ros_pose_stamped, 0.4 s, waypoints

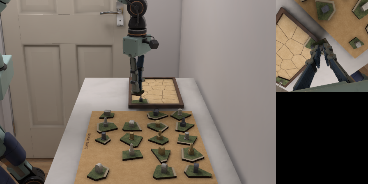R 548 -25 94, 0 0 -100, -66 -75 0, 11. Base. Camera 331 -1270 553, 16 92 -36, 99 -17 1
pose: {position: {x: 0.5480, y: -0.0250, z: 0.0936}, orientation: {x: 0.936, y: -0.351, z: 0.000, w: 0.002}}
gripper: {position: 0.0114}
base: {forward: 0.0000, left: 0.0000, turn_left: 0.000}

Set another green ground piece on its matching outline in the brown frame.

pose: {position: {x: 0.5866, y: 0.0752, z: 0.0935}, orientation: {x: 1.000, y: 0.000, z: -0.004, w: -0.004}}
gripper: {position: 0.0086}
base: {forward: -0.0001, left: -0.0002, turn_left: 0.000}
